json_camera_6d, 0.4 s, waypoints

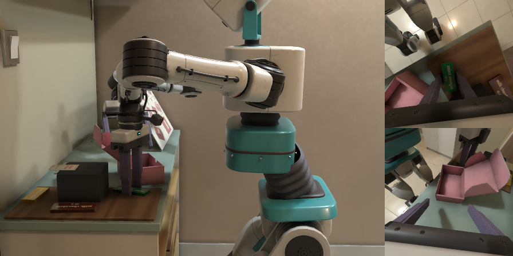R -203 60 1457, 22 88 -41, -93 7 -36, 122. L -163 162 1200, -1 98 19, -36 17 -92, 47. Base. Camera 412, 1 -98 -19
{"right": {"position": [-0.203, 0.060, 1.457], "rotation": [0.292, -0.465, -0.836, -0.930, 0.066, -0.362], "gripper": 0.122}, "left": {"position": [-0.163, 0.162, 1.200], "rotation": [0.934, 0.073, -0.351, -0.358, 0.175, -0.917], "gripper": 0.047}, "base": [0.000, 0.000, 0.000]}

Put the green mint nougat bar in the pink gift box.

{"right": {"position": [-0.203, 0.060, 1.457], "rotation": [0.298, -0.464, -0.834, -0.928, 0.065, -0.368], "gripper": 0.122}, "left": {"position": [-0.163, 0.161, 1.200], "rotation": [0.935, 0.075, -0.346, -0.354, 0.176, -0.919], "gripper": 0.043}, "base": [0.000, 0.000, 0.000]}
